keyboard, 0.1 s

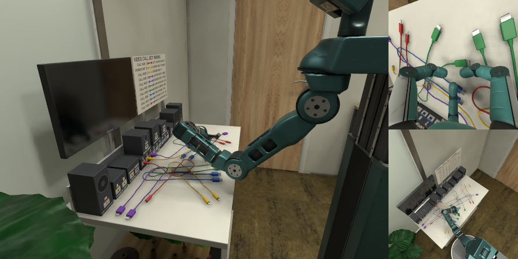R 42 487 983, 22 88 43, -64 46 -62, 28, tips 0 -22 137, 20 11 136, -19 11 136. Base. Camera 535, 0 35 94, 100 1 0

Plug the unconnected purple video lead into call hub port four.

> a3 r1 s6 i1 j6 x5 thumb 0 -2 -1 index 1 0 -1 middle 0 0 -1
